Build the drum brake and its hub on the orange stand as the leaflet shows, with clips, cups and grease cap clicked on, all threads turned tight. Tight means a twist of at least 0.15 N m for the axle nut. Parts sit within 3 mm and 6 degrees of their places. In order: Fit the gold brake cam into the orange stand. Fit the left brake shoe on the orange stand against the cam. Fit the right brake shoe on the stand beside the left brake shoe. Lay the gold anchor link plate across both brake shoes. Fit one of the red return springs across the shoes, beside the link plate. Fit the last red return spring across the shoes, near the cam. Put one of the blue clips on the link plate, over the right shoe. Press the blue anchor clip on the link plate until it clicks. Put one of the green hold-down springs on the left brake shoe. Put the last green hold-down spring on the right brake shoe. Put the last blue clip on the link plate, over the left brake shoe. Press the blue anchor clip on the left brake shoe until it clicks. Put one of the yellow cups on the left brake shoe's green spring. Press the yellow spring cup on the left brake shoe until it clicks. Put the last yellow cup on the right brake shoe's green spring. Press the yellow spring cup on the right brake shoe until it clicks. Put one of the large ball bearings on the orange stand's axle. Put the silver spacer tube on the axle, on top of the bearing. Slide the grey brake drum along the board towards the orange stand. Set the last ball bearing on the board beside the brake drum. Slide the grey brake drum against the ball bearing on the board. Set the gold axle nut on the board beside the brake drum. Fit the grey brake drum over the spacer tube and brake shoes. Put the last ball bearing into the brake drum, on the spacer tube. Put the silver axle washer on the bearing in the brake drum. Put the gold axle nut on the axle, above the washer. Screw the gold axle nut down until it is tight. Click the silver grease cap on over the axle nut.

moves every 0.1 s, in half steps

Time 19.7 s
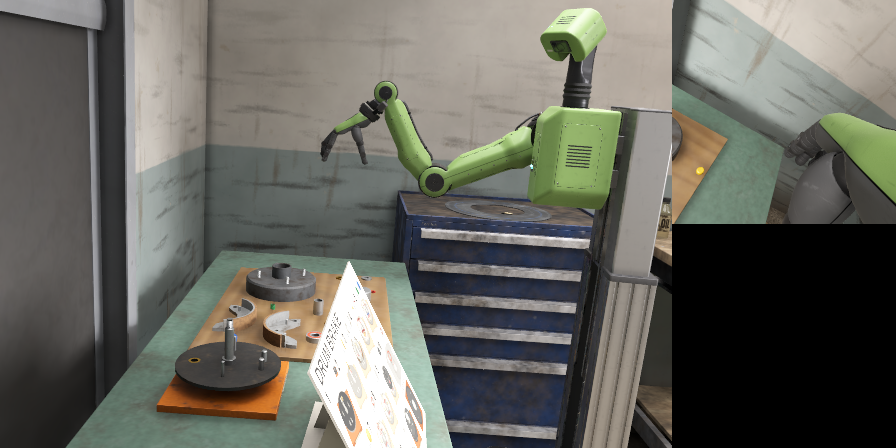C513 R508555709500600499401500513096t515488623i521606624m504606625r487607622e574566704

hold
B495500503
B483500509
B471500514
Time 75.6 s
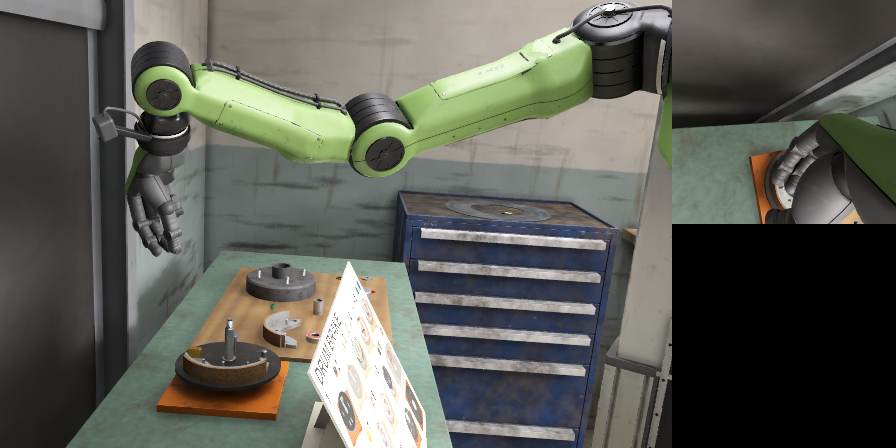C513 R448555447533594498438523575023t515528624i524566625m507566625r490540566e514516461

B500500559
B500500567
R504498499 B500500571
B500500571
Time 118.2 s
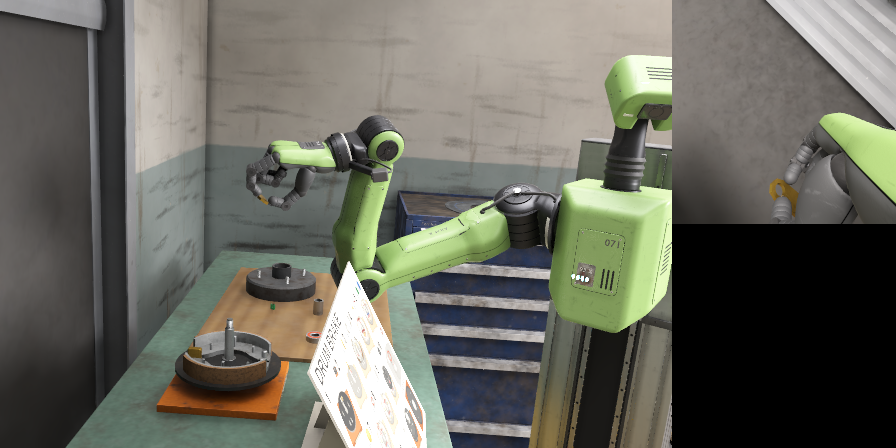C513 R472549503442581503424446463007t518532606i518562608m506545563r490542556e516589539

hold
R500500500
hold
R502500499t499507497i501493496m500500499r500501499
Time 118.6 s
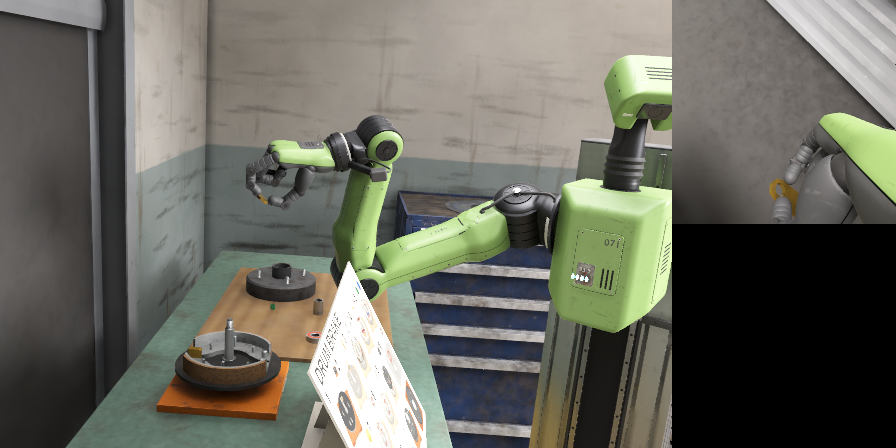C513 R472549504442581503424446464007t518532606i518562608m506545563r490542556e516589540

hold
hold
hold
hold
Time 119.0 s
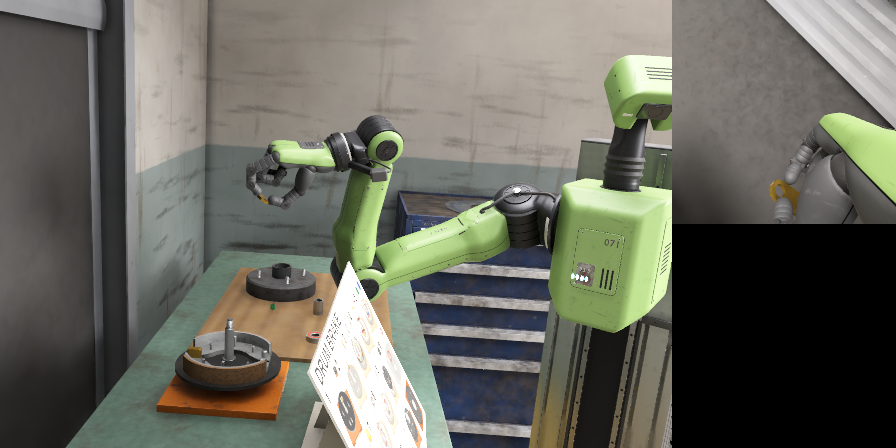C513 R472549504442581503424446464007t517531607i518562607m506545562r490543555e516589540

R500510500e500510500
R500526500e500526500
R500540500e501540502
R500550500e502548506
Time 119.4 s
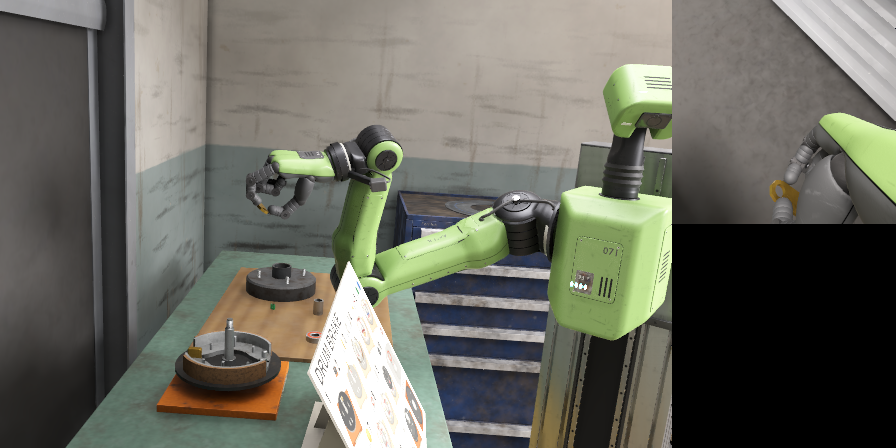C513 R472554504442581503424446464007t517531607i518562607m506545562r490543555e516595540

R500550500e502550506
R500544500e501544502
R500542500e501542502
R500542500e500542500
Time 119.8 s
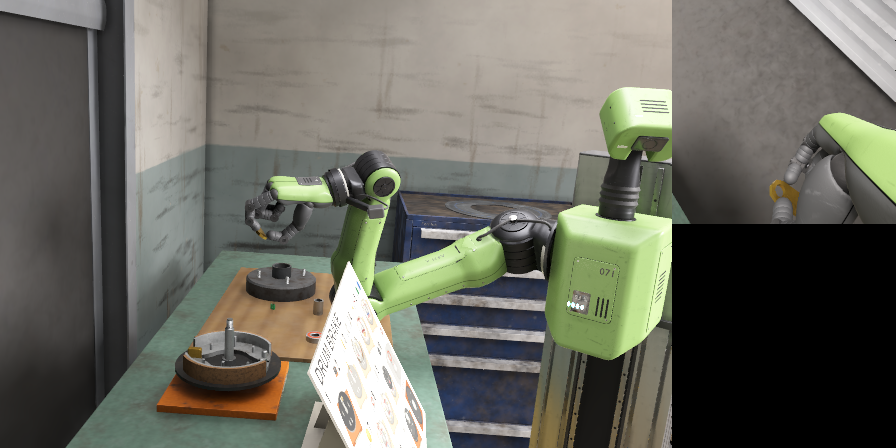C513 R472565504441581503424446464007t517531607i518562607m506545562r490543555e516605541

R501540502e499540498
R501530502e497534493
R502514499
hold
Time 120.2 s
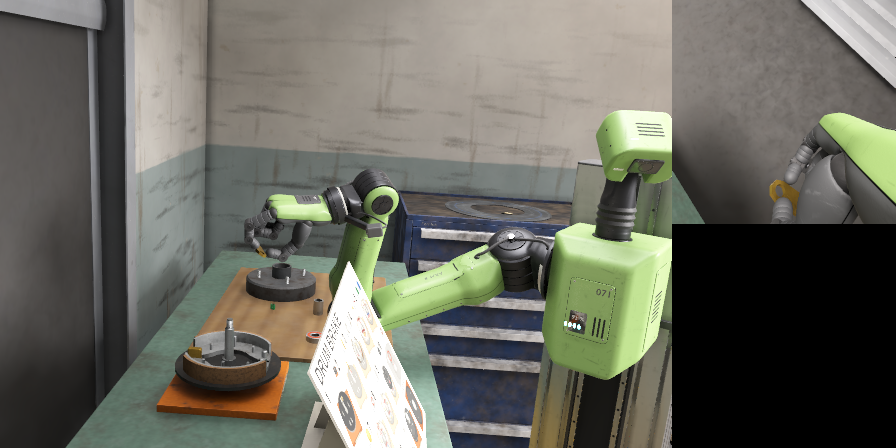C513 R472571504441581503424446464007t517531607i518562607m506545562r490543555e516612540

R502500499
hold
hold
R466500511499506509500
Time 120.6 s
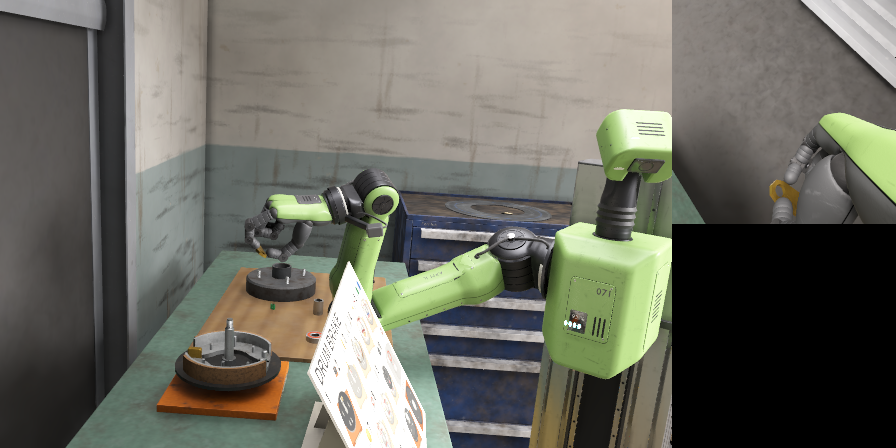C513 R472571504442581503424446464007t517531607i518562607m506545562r490543555e516612540

R430498525498510518500
R413498534499510524500
R408498539500508528500
R404494544502504533500t501507496i501494497
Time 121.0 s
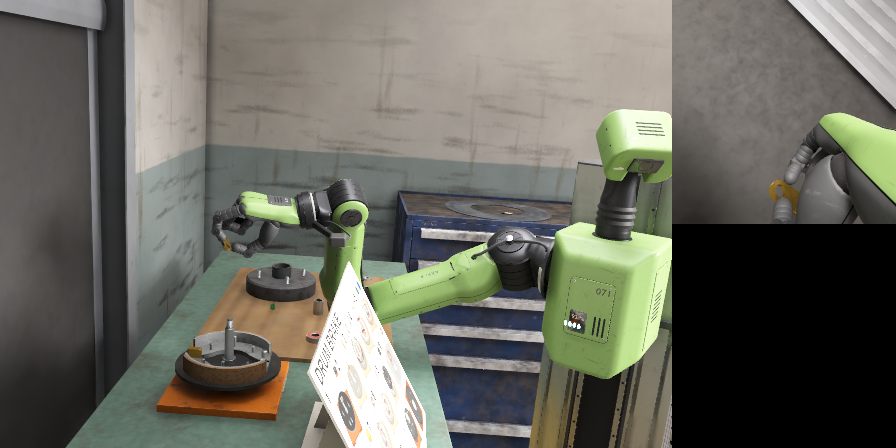C513 R454571511430571508431435469007t517531607i518562607m506545562r490543555e515613555

R399488550505500539500
R400486557511494543500
R405482559515486544500
R423478550521476541500
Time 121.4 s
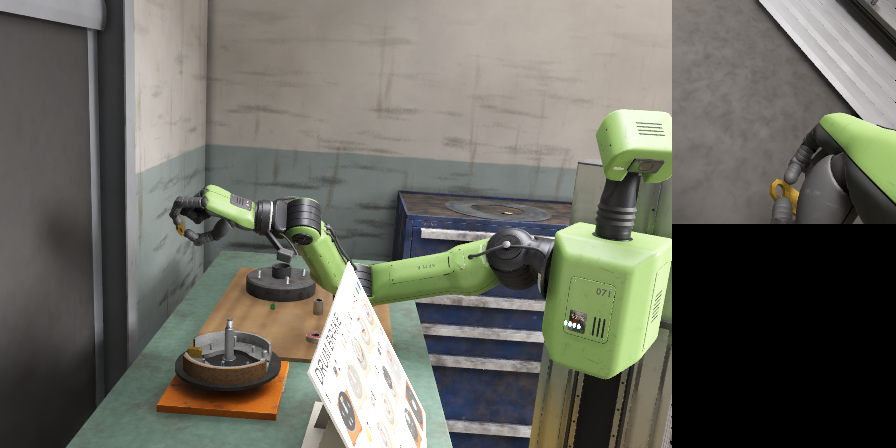C513 R431567523412546509454420462007t517531606i518562607m506545562r490543555e517607580

R440476539525466535500
R459478527531460529500
R475482514534458521500
R490488502536458514500
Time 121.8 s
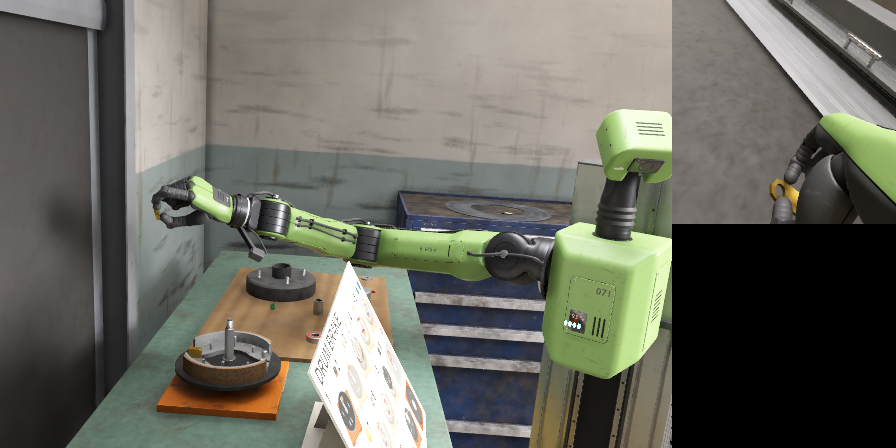C513 R421562529404526491486425436007t517532606i518562607m506545562r490543555e521588599

R502494495535458508500
R515500490537458502500
R524504484539458500500
R529510482541458495500
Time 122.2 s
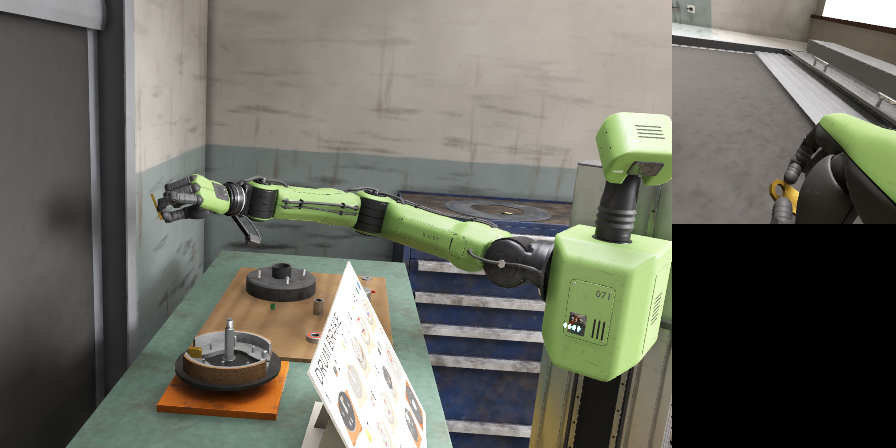C513 R424562526409528469512446417007t517532606i518562607m506545562r490543555e523569601

R536514482541460490500
R541520479541462488500
R545522478541464488500
R548524479542464486500
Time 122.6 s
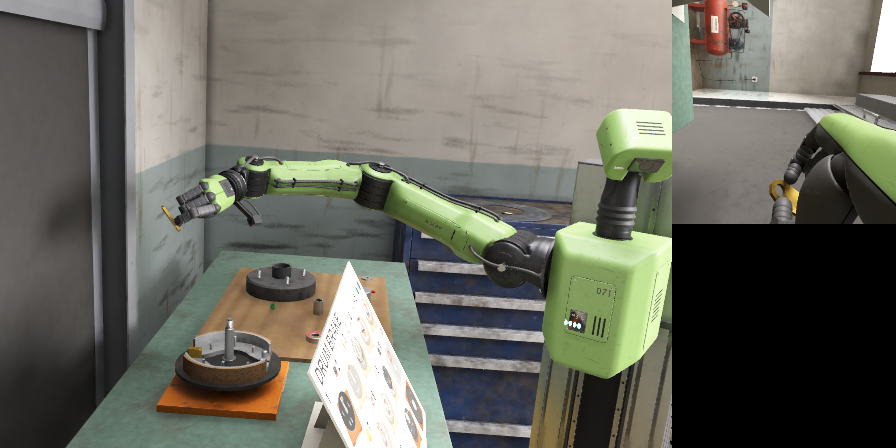C513 R432567521423546456534471411007t517532606i518562607m506545562r490543555e524553595

R551526482544464485500
R553528481543466483500
R555532482543466483500
R556534484543466483500
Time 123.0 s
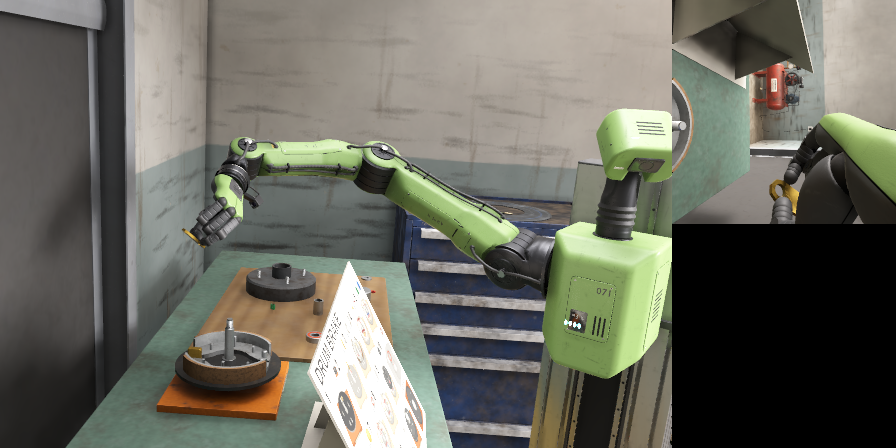C513 R444574517441568456555494417007t517532606i518562607m506545562r490543555e523543584

R555534487543466483500
R555536487540466482500
R556538489538464483500
R555542491538462483500
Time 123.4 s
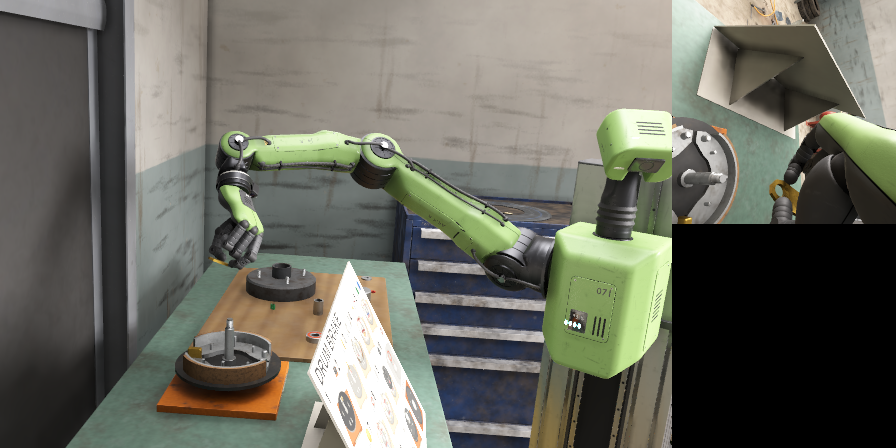C513 R457582515462586467576508435007t517532606i518562607m506545562r490543555e521538569

R553546492536460482500
R551552493533458480500
R547558494529456480500
R540570499521452481500
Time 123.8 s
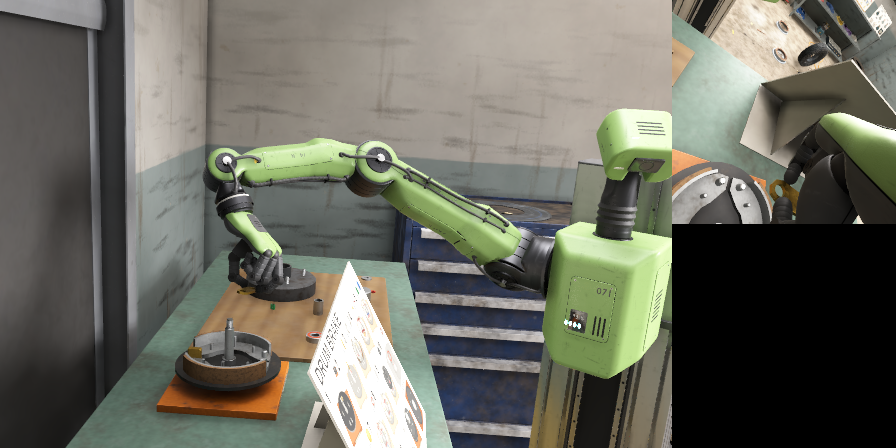C513 R469594514483597481593509465007t517532606i518562607m506545562r490543555e518541553

R534578504514452481500
R524580506507462484500
R515578505501476491500
R508570503500488496500
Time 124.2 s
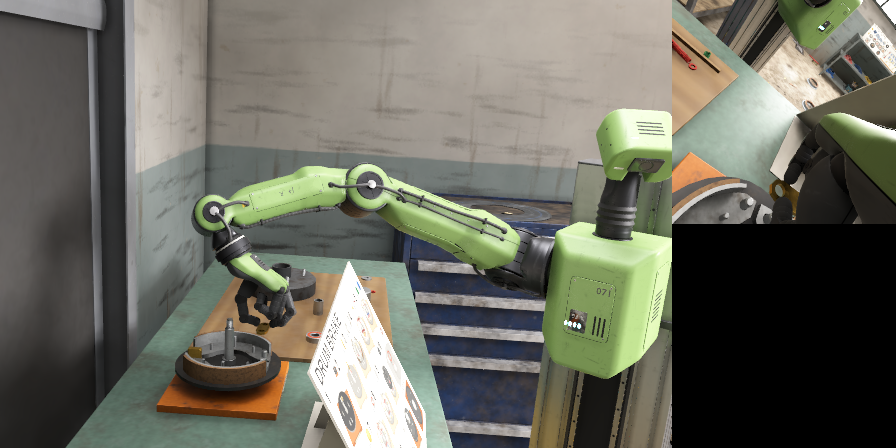C513 R475612515499599484600500493007t517532606i518562607m506545562r490543555e515550545

R503556501500496500500
R500530500
R500508500
hold
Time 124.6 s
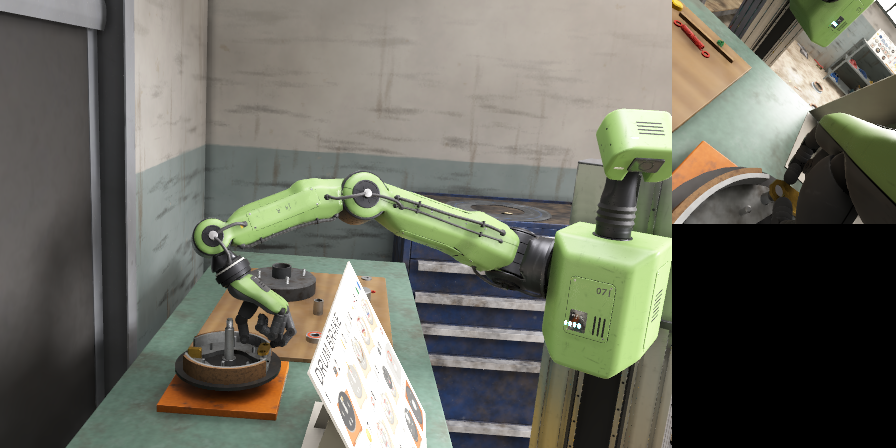C513 R475619515499599484600500495007t517532606i518562607m506545562r490543555e514553545

hold
R499502498
R499506498
R500510500500498500500
R500514500
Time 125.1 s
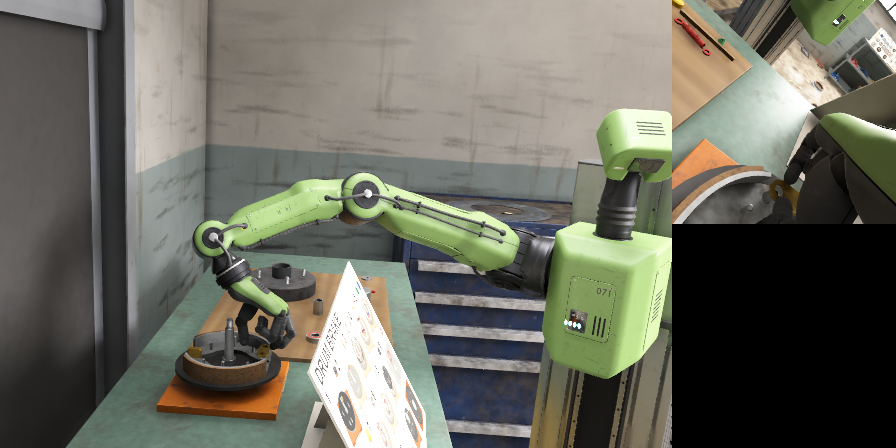C513 R475621515499599484600500495007t517532606i518562607m506545562r490543555e514554544

R500518500501500502500
R500520500
R500514500
hold
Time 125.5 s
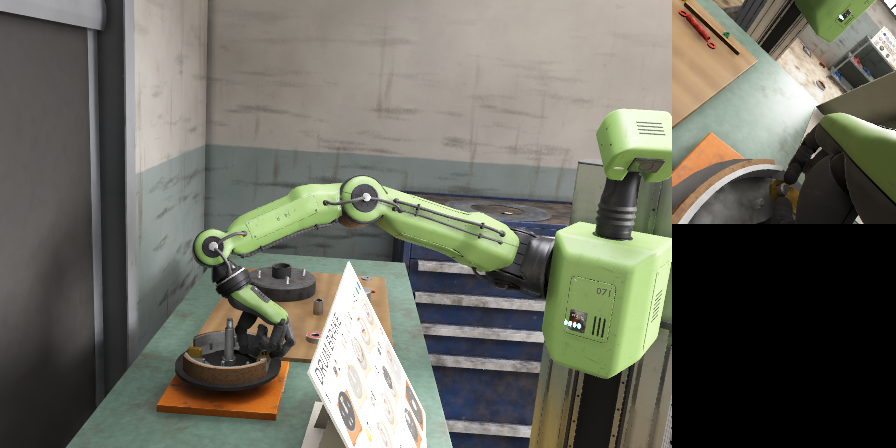C513 R475624515498599485600501495007t517532606i518562607m506545562r490543555e513555544

hold
Rt501505498i501495498
Rt500502499i500498499
Rt500499500i500501500
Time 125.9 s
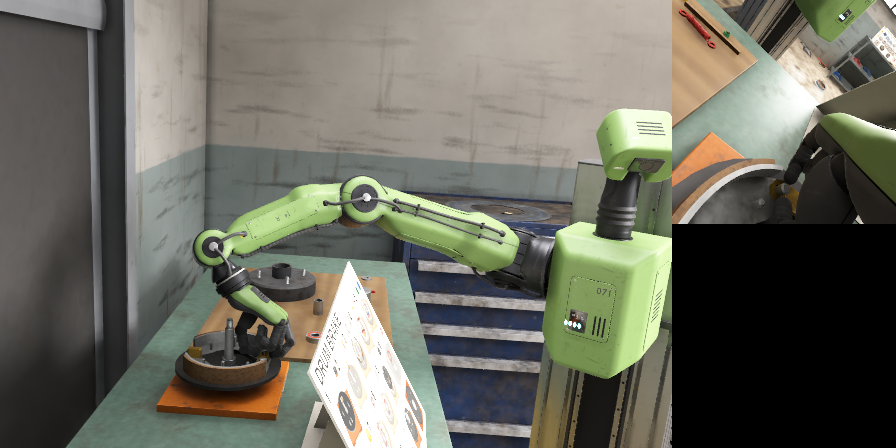C513 R475624515498599485600501495007t517531606i518562607m506545562r490543555e513555544

Rt500497500i500502500
Rt500496500i500504500
Rt500496500i500504500m500499504r500498504
Rm500499506r500499505
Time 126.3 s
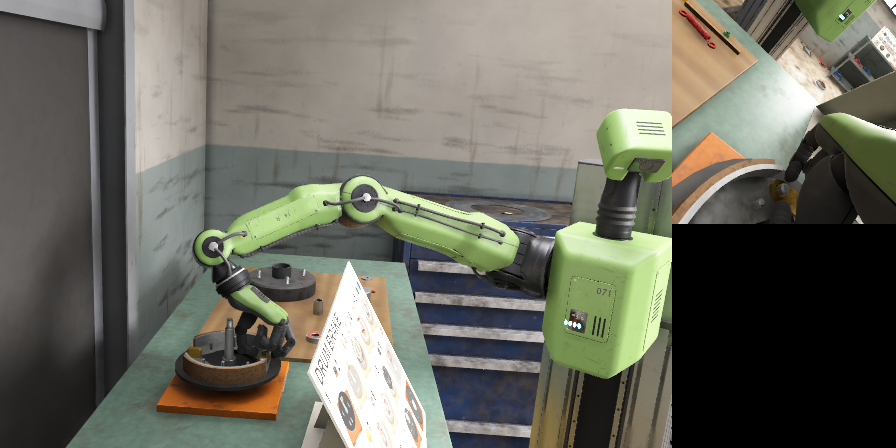C513 R475624515498599485600501495013t517527606i518566607m506544563r490542556e513555544

Rm500501507r500499505
R500496500m500500506r500499506
R500478500500502500500m500500505r500499505
R500458500499504498500m500499504r500499504
